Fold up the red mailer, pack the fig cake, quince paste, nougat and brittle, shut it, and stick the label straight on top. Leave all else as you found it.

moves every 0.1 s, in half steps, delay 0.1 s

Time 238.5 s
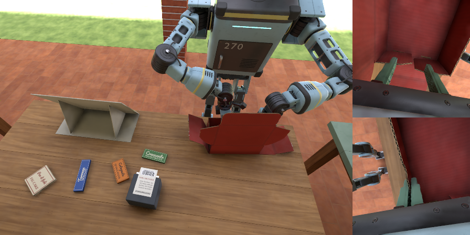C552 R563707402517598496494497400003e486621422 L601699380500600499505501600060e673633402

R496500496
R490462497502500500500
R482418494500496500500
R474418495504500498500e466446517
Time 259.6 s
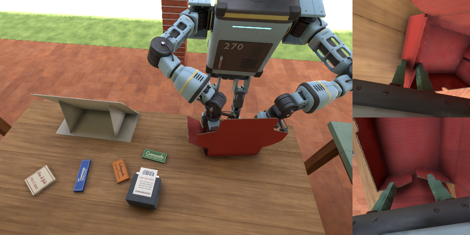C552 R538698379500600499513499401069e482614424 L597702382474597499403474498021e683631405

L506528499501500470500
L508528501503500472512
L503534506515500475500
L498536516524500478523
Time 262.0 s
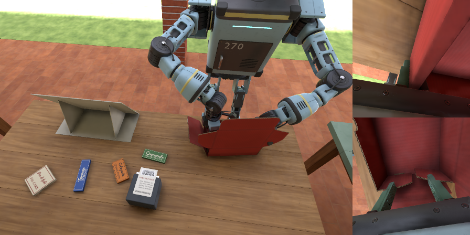C552 R539698380500600499513499401069e482614424 L599714392500593536400501498009e665638401

L502542500
L502544502508500501503
L502546504
L504546504
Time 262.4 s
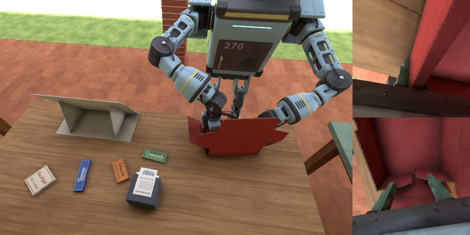C552 R539698380500600499513499401069e483615424 L599715391500595532400501498013e665639401

hold
L505540509520500498500
L505530511
R494526503 L505520511
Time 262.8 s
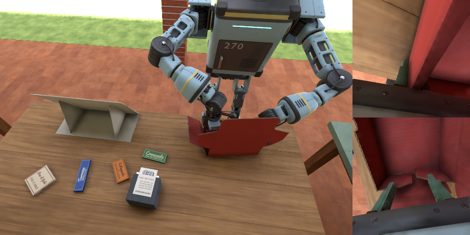C552 R539698380500600499513499401069e482615424 L598716391499596528400499498013e666639402

L505518511e486510501
Le486510501
hold
hold
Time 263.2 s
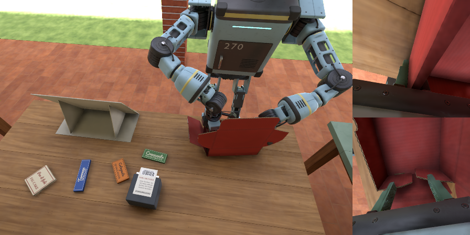C552 R539698380500600499513499401069e482615424 L598715391499595531400500498013e666638401

R492520503
R490512503
R490502503
R490488503502500502460
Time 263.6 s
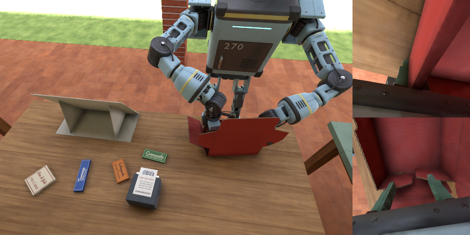C552 R538698380500600500513500401070e481614424 L598715391499595532400500498013e666638401

R490454501500502500460
R488428501502506498460e479458514
R484444502509516493460e480468514
R484472502513524489466
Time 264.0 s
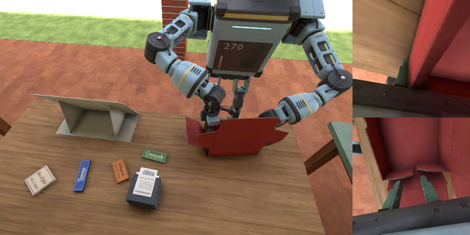C552 R536688381500600500511500401034e478609426 L598715391499595532400500498013e666638401

R480482500515530487500
R480484502517530488500
R478486502517530488500
R478486502515530487500
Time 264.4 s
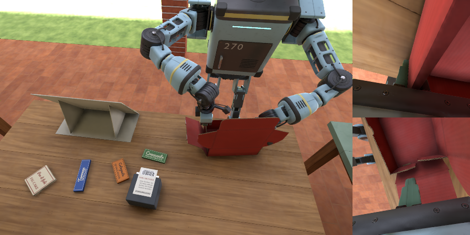C552 R532682382510599510490511401000e474608430 L598715391499595532400500498013e666638401

R476488502515530487500
R476490502515530487500
R476492500515530487500
R474494497515530487500
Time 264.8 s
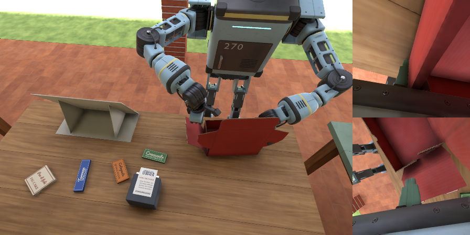C552 R526678383525595517467525409000e468610435 L598715391499595532400500498013e666638401

R474496497515530487500e482504516
R474500497515530489500
R472500497515530489500
R472502497515530487500
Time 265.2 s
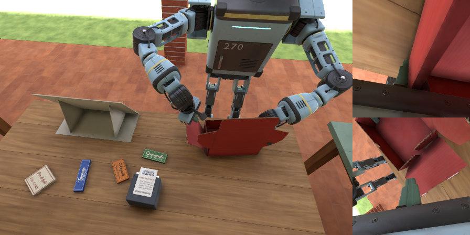C552 R521676383536591520452537420000e465611438 L598715391499595532400500498013e666638401

R472504495515530487500
R472504495515530487500
R472506495515530487500
R473508493515530487500
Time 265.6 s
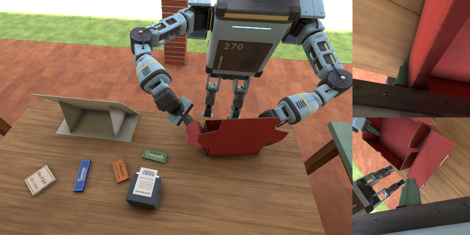C552 R514676383551584520438552441000e460614443 L598715391499595532400500498013e666638401

R477512494515530487500
R479514494515530487500e488510517
R479520494515530487500e490512515
R481526492515532487500e493518513
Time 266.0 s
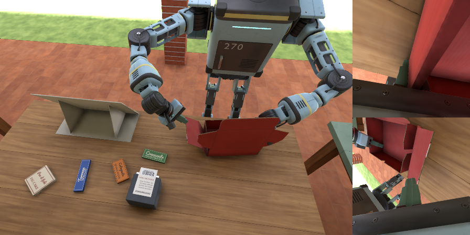C552 R509678383562577516433562460000e458617446 L598715391499595532400500498013e666638401

R483532490515532487500
R487536491515530487500
R495534491513530487500
R505534492513528489500
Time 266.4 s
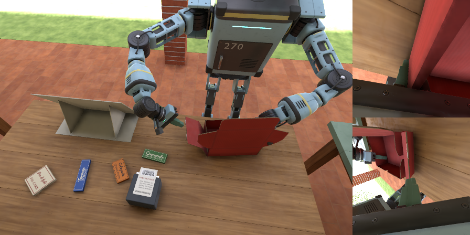C552 R505684382572569509433572484000e457621449 L598715391499595532400500498013e666638401

R535542491509518489500
R563546488503506490500
R565524492e514512481
R551496497500500498512e505492490
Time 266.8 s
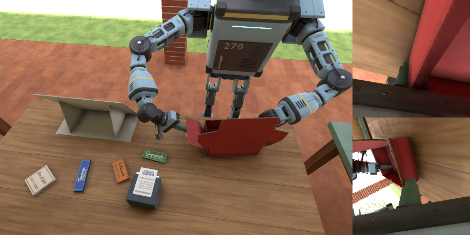C552 R514693380578562503438578497000e459628447 L598715391499595532400500498013e666638401

R538486498500500502500
R532490499502500504521
R532496499501500506500
R532498499499500508512
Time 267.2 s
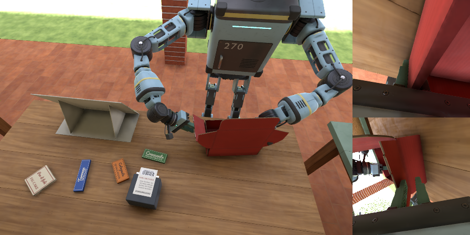C552 R523691380577563503437577498024e459625446 L598715391499595532400500498013e666638401

R532504497499500510500
R530506497501500508508
R530510499501500506500
R530514499499500506500
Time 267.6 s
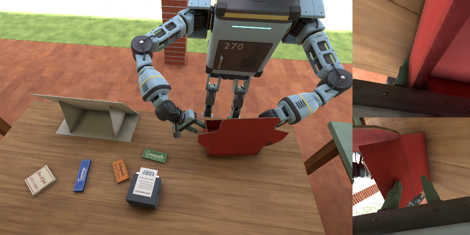C552 R529691380573568502432573498044e461624444 L598715391499595532400500498013e666638401

R528520499499500506500
R526522499502498504497
R520524498502498504500e514500483
R514524497499500506500
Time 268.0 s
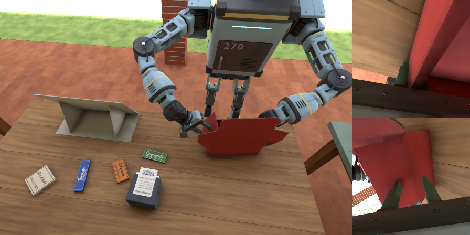C552 R535693381571570502430571497042e463625441 L598715391499595532400500498013e666638401

R506516497
hold
hold
R500510496501500508493
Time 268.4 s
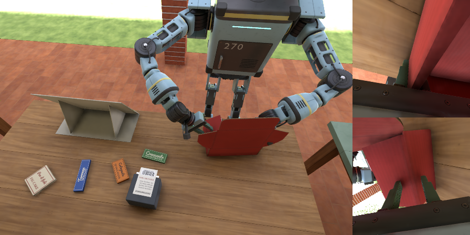C552 R537696381570572502428570497042e464624440 L598715391499595532400500498013e666638401

R501514494501500514487
R501514494500500516500
R498516496500500520495
R500514496499500528500
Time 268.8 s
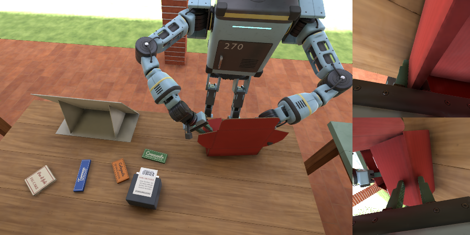C552 R538697381564576502424564497030e465622438 L598715391499595532400500498013e666638401

R500516496500500536496
R500520496500500538500e540450462
R500524496498500538495
R500528498498500538500e546472462
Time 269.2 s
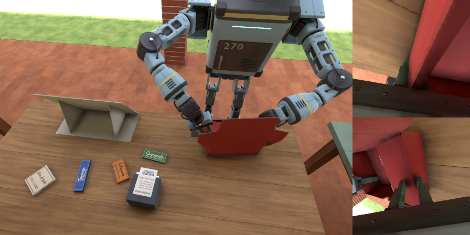C552 R538699380541591501409541497023e473610430 L598715391499595532400500498013e666638401

R502532498500498536500e546492466
R502534498501498532500e543506470
R502536498499500528500e539514476
R502536498501500526496e536514478
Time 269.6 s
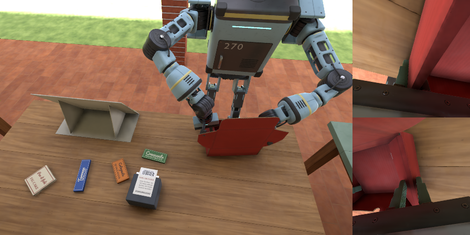C552 R538702380516599500401516496022e482609424 L598715391499595532400500498013e666638401

R502530500504500524510e538512478
R507530507512498521500e543518476
R510532517522498520523
R511538529530498519500
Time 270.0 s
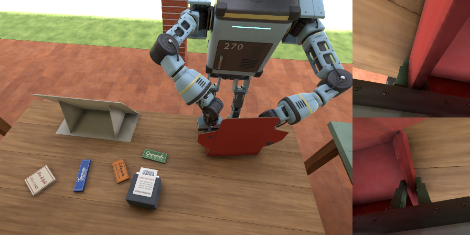C552 R538706381498600505400498497022e491611419 L598715391499595532400500498013e666638401

R512540539534496518500
R509542547537494516500
R497522534533496511492
R494510523526498505500
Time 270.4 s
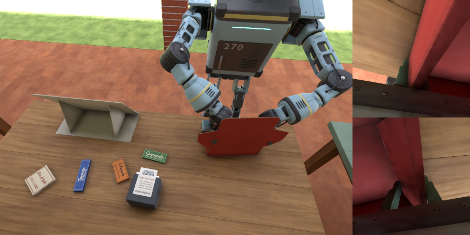C552 R539711387487596524401488494045e498616416 L598715391499595532400500498013e666638401

R497506514516500498490
R495506510510500497490
R493508507506500497490
R491508505505502494490
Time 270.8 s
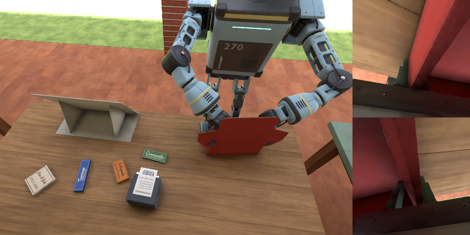C552 R538711389490593536401492493030e498619417 L599715391500595532400500498013e666638401

R489508505503504492490
R488506503503502494490
R488506503502502496490
R488506501502502498491
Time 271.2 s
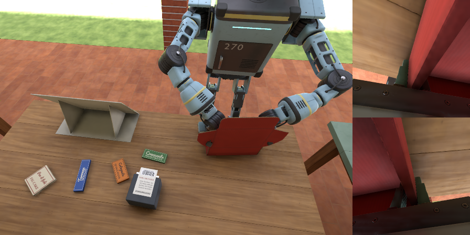C552 R537711390498593536400499496018e494620418 L599715391500595532400500498013e666638401

R490508501502500502493
R496516502
R498526502
R498534502502498502500
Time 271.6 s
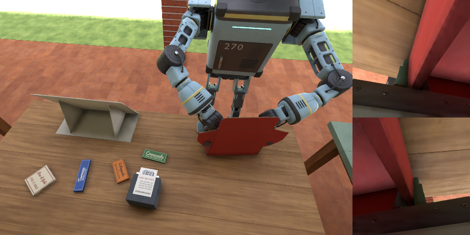C552 R537711390500593537400500498010e493620419 L599715391500595532400500498013e666638401

R500534500e514514497
R500534500
R500534502
R500538504
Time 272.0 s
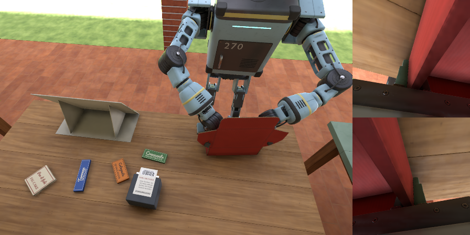C552 R536714389499594535400500497010e494621418 L599715391500595532400500498013e665638401

R499542506510498501503
R499544506
R499502494502500500500 L499504494502500500500
R498500496
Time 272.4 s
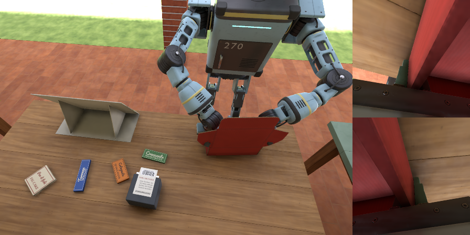C552 R537715389500595530400500498013e493621419 L599715391500595532400500498013e665638401

hold
R499502506510498501497
R500504504
R500504504506500501538 L502504502504500500537
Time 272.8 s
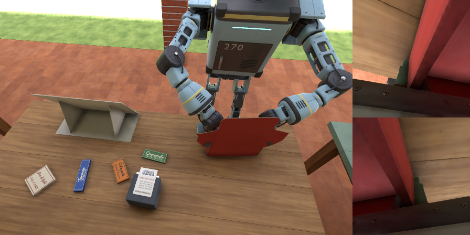C552 R536714388499595530400500497012e493620419 L599715390500595531400501498013e666638401

R501500512 L505500507
R500490520 L509490513
R498462516500500500500 L507462511500498500500
R498432504496502500500e477448510 L504432502494498501500
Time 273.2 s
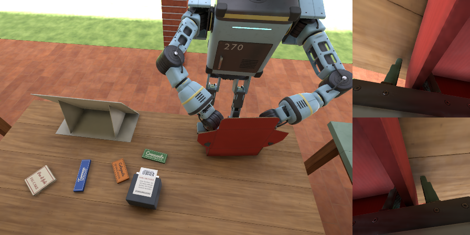C552 R536712390498595532400499497051e490617419 L600712392500595532400501498050e669636401

R494426497486502499500e470438515 L506426499484500500500
R490436495478500498500e462440522 L510436497476500500500
R488442495474500497500 L512442497474500499500
R486444495474500499500 L515444495474500499500
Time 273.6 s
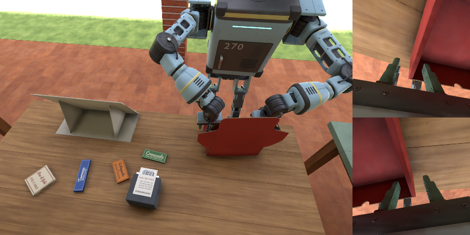C552 R535696389500598518400500498051e482604424 L601696391499599517400500498050e675625401

R492464497484500500500 L511464495482500500500
R498490498494500499500
hold
L498504500
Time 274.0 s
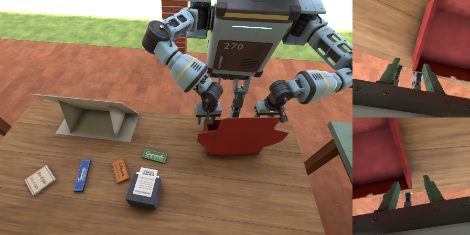C552 R534689389500600507400500498051e479600427 L603690390499600506400499498050e678622401

hold
hold
R500502504
R499504506 L500502502
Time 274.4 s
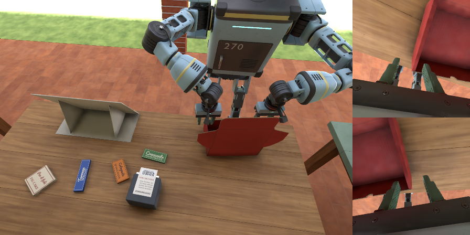C552 R534689389500600508400500498051e479600427 L603690390499600507400500498050e678622401

L500502504
hold
hold
hold
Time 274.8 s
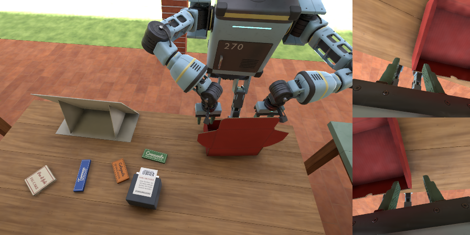C552 R533689389500600508400500498051e479600427 L603690391499600507400500498050e678622401

R459488490496486498500 L461480492500488498500
R418472478492472497540e445486543 L421458484498476498538e426478475
R400468474490466495540e440486552 L405448484496474498500e414470475
R402470476490466495540e442494555 L407450485496474498500
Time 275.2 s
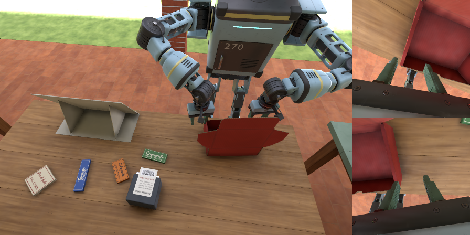C552 R522685386501600504401501484057e473598432 L592684388500600505401500486064e670620398

R406468475488466497540e448496553 L409450483496472500500
R406466475490466497531e452498554 L411450483496472500500
R404468474490466495500e459504548 L409450483494474497500
R404468474490466495500e465504545 L413452483494476499500
